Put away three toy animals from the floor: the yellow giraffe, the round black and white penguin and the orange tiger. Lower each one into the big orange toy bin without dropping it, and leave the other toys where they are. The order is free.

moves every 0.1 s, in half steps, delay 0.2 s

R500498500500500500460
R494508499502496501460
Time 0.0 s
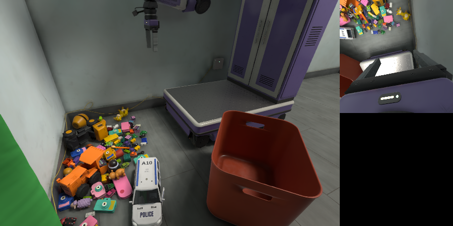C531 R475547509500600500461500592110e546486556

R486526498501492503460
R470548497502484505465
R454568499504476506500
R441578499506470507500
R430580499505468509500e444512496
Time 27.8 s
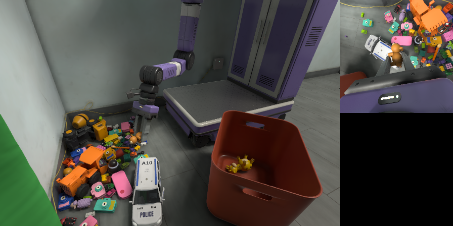C531 R475613390482591464422509562037e519556495

R603452490503482499500
R603456490503482499500
R603458490503482499500
R605462491503482499500
R606464489503482499500
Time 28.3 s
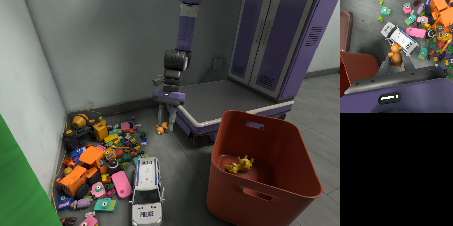C531 R503600388488592463413508548037e519556496

R608466490503484499500
R608470490503484499500
R608476490503482499500
R610480491503482499500
R610484491503482499500
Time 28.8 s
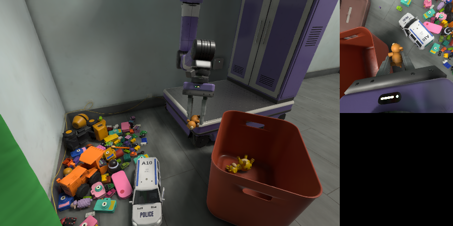C531 R532591386494593464406507533037e525557489

R610490491503482499500
R610504491503482499500
R603522490503480499500
R593548490503478499500
R579570490501478498500
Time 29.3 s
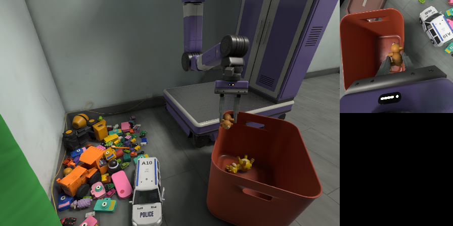C531 R563590383501594466402507517037e535556480

R561586491501478498500
R548594491501480498500e515498496
R537600491503482499500
R530604492503482499500
R521606492501482498500
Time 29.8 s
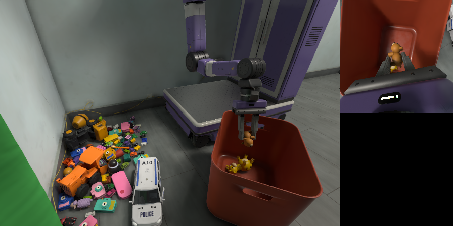C531 R581612381507595470400507497037e540555478

R519606493501482498500
R517606492501482498500
R517606492501484498500
R517600492500484500500
R514592493500486500500
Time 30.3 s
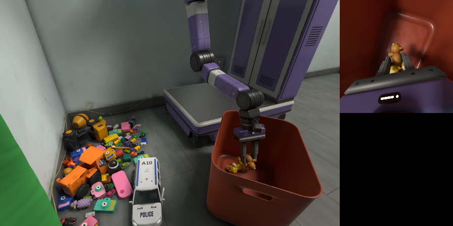C531 R588642379513596474402507480037e546552470

R509572495501492498500
R503552499500496500500
R500540500
R500532500
R498516499
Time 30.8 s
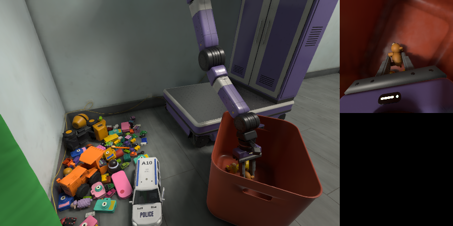C531 R591663378515596475405508471037e553545455

hold
hold
hold
R502498501500500500519
hold
hold
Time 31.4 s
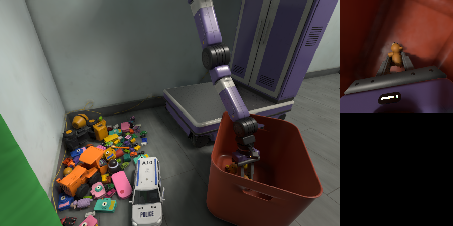C531 R591667378515596475404507471037e554543451

hold
hold
hold
hold
hold
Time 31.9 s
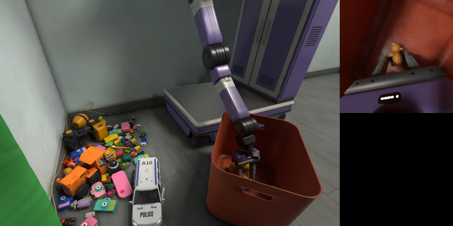C531 R591667378515596475404507471056e554543451

R498478499
R498456499e488532560
R494436504500504500500e481534570
R489420504500508500500e472532566
R486406507500510500500e468526560
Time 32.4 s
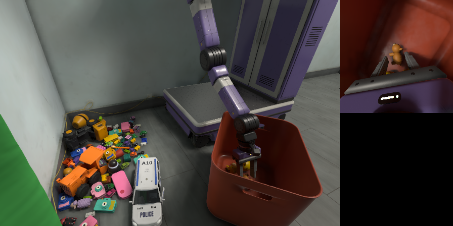C531 R590659378515596475404507472056e551548461

R483396508500512500500
R481390509502514501500
R480390511501514503500
R479390508501514503500
R479390508502514501500
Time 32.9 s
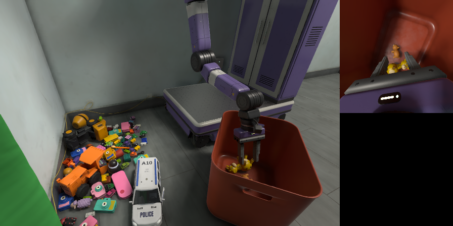C531 R586631380511596474402507484056e543554474

R473392510500514500500
R466394511501516503500
R451402511501518503500
R437410513501520503500
R420428516501520503500
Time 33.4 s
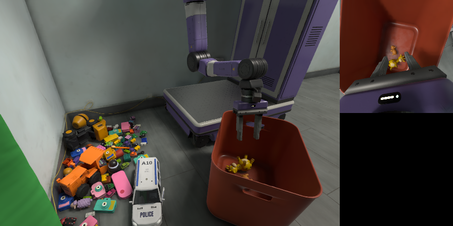C531 R577602382506596473400506498056e539555477

R405448516501520503500
R393472517502520501500
R390490515502520501500
R390508515501518503500
R392520514501516503500
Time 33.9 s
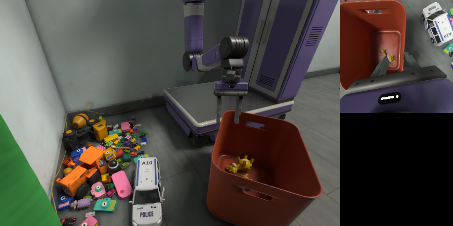C531 R551591387500596473401505516056e532556482

R394526515501514503500
R395526513501514503500
R393528512499514502500e471502524
R395528513499514502500e472500522
R394528515501514503500
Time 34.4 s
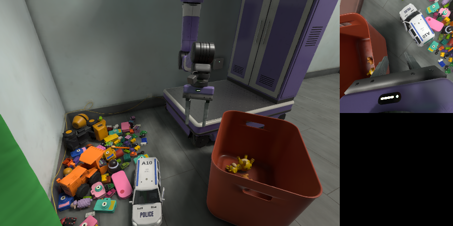C531 R521598390495596474405503530056e524557490

R392528514501514503500
R394528515499514502500
R397526514499514502500
R395526513499514502500
R395528513499514502500
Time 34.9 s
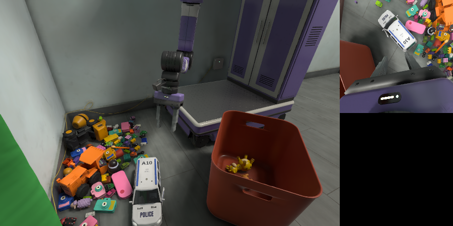C531 R492606394491596475409502542056e521557491

R395528513501514503500
R394528515501514503500
R397532512499514502500
R400540511501516503500
R408552508500516504500e507488428
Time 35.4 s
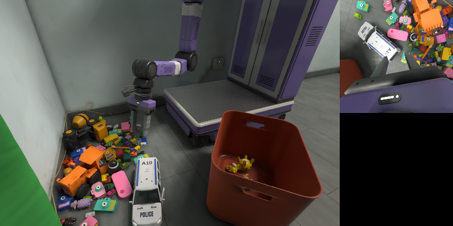C531 R463615398487596477416502554056e524556481

R415564507500516504500e498484427
R428572502501514503500
R436576499501514503500
R455566497498512504500
R470548497498508504500
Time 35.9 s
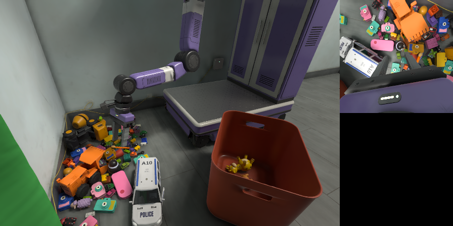C531 R441634399483596480424500565056e521551461

R486526498501504503500
hold
hold
R497514497499500502496
R493532492
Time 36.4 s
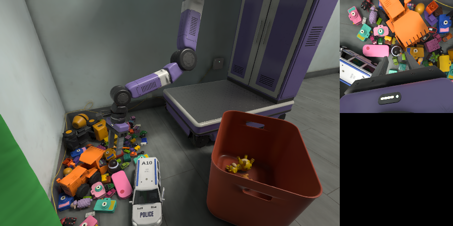C531 R437641399481596480427499568056e518549457

R489544491
R488552488500498500500
R487550490
R489540491
R493534492
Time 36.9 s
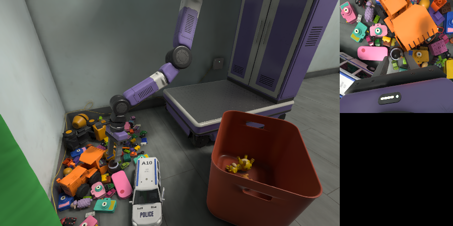C531 R434654396481596480426499567052e508544450

R496526494
R497512497
hold
hold
hold
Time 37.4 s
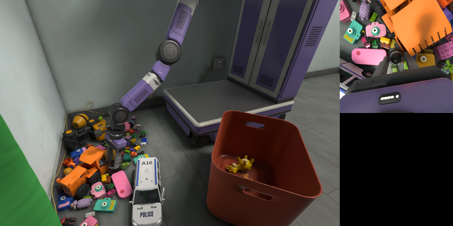C531 R433660395481596480426499567052e499540447

R502498501500500500460
R500498500500500500460
R500498500500500500460
R500498500500500500460
R500498500500500500490
R500498500500500500490
R502492501500500500490
R505480504
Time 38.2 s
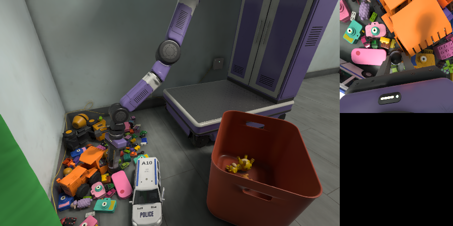C531 R433660395481596480426499567036e499540447

R507464508
R508448510e563526516
R510440511
R512438512
R511446509
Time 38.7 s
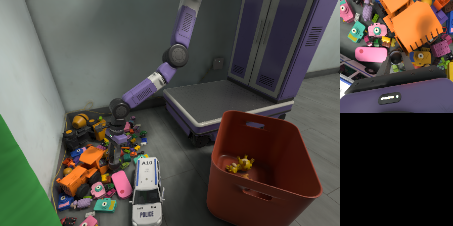C531 R435652396481596480426499567036e512546451

R507460508
R504474506
hold
hold
hold
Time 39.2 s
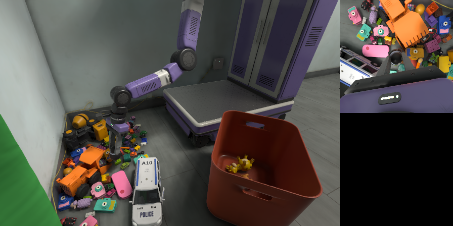C531 R437641399481596480426499567036e518549456

hold
R509480500
R518460499500498500500
R531440499500494500500
R548424496498492499500
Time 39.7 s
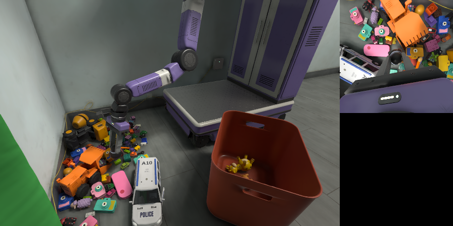C531 R439637399481596480426499567036e520550459

R563420492500492500500
R572424487501492498500
R583432483501492498500
R590442482499492497500
R596452478501490498500
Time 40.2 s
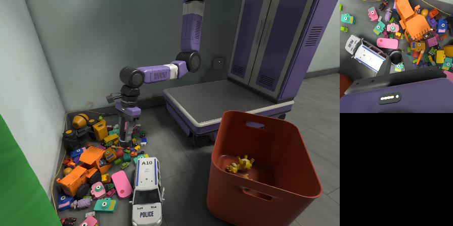C531 R456617396482596479421499561036e525555474

R598458474501490498500
R600460473500492500500
R599462475498492499500
R599462475499492497500
R599462475501492498500
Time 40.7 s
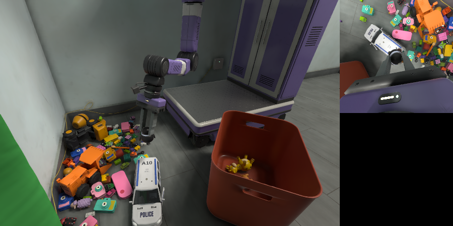C531 R483605390484596477416499555036e525556483

R598462474500492500500
R598462474500492500500
R598462474501492498500
R599462475501492498500e538494471
R599460475500494500500e543494469
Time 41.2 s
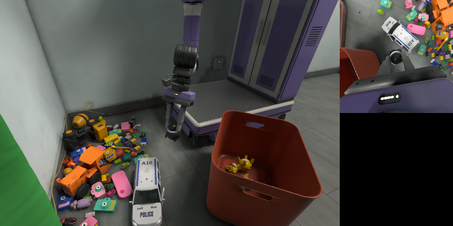C531 R510595383486596476412499548036e529556480

R601462476500492500500
R595462475500492500500
R598462474500492500500
R600466473500492500500
R602474474501490498500
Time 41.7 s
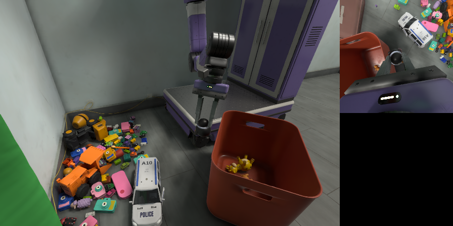C531 R538585376487596475409499542036e541553471

R601490472501490498500
R599508471498488499500e547482480
R588538472498488499500
R573564476498488499500
R549584480498488499500
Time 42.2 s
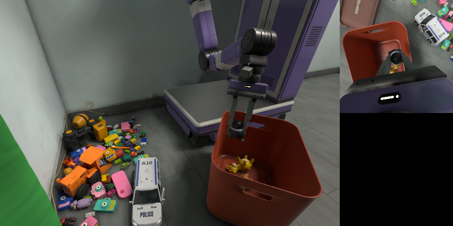C531 R565587368490596475405499533036e554549464

R529596485498488499500
R511604490498490499500
R503606493499492497500
R499606493499492497500
R497606492498492499500e502496492
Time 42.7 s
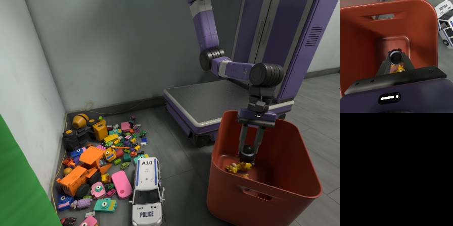C531 R573613364493596474403499523036e553549464

R496606494498492499500
R496604494498492499500
R494598493500492500500
R496588494500494500500
R495570496
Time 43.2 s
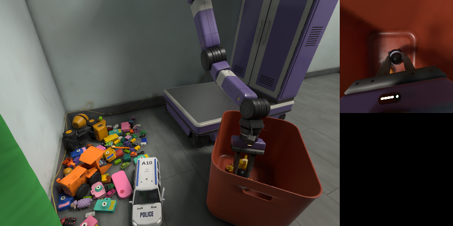C531 R573643362495596473401499515036e554546457

R496552498
R497538501
R497530501
R498516499
hold
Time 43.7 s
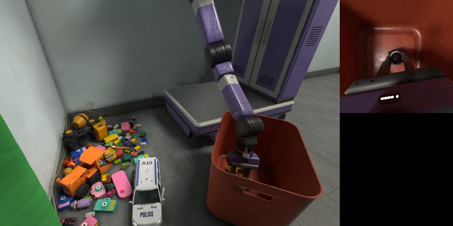C531 R572658362495596473401499514036e554539444

hold
R499496502
hold
R500498500500498500522
hold
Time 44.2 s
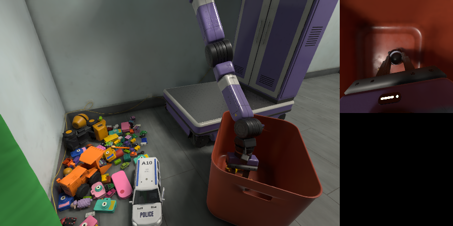C531 R572658362495596473401499515036e554538443

hold
hold
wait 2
R500478500
R500456500
R498432504
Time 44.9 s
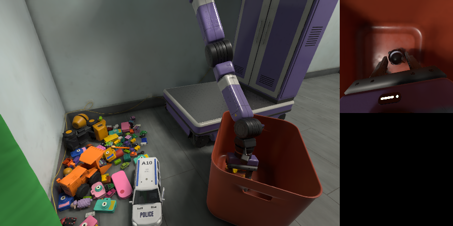C531 R572657362495596473401499514058e554540445

R500414504
R501400507
R502392510e495520548
R502390510
R502388510
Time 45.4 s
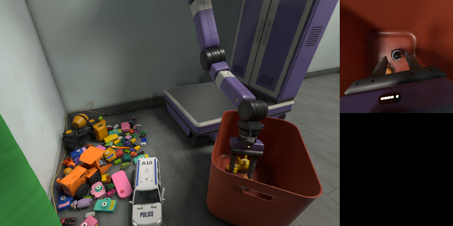C531 R572633363496596473401499514058e552548462

R501388512
R501388512
R500392509
R502398510e515494496
R501416507e518494495
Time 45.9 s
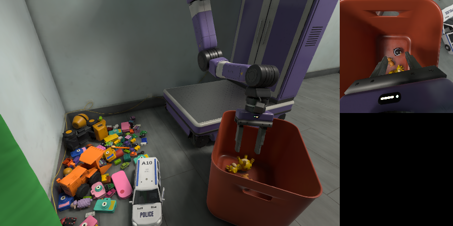C531 R573603366496596473401500513058e552550465

R502440505
R498466504
hold
hold
hold
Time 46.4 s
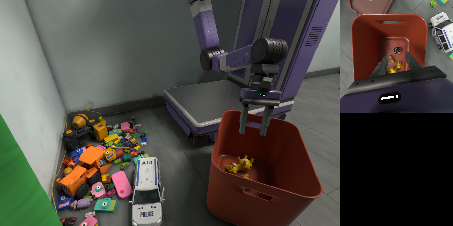C531 R573590367496596473401499514058e554549464

hold
hold
hold
hold
hold
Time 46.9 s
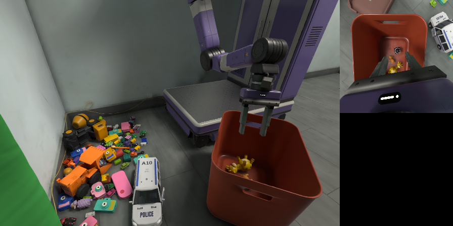C531 R573590367495596473401499514058e554549464

hold
hold
hold
hold
hold
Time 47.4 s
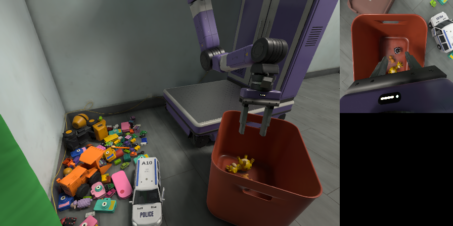C531 R573590367495596473401499514058e554549464

done
